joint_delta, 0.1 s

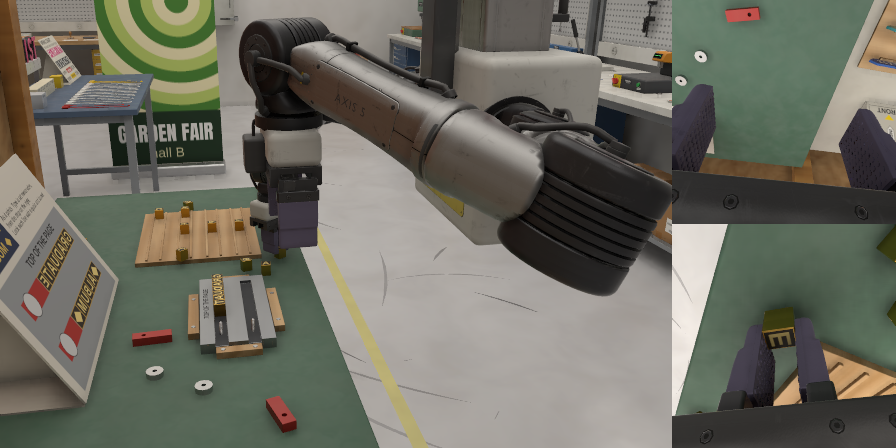R joints 72 72 -98 134 68 -76 117, 336 -312 28, 0 0 -100, 79 61 0, 19. L joints 107 70 -82 125 108 -106 57, 380 331 310, 0 0 -100, 0 100 0, 94. Torso joints 330. Base. Camera 464 1016 551, -18 -92 -34, -98 19 0

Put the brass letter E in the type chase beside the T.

R521503518515531475492491 B500500500
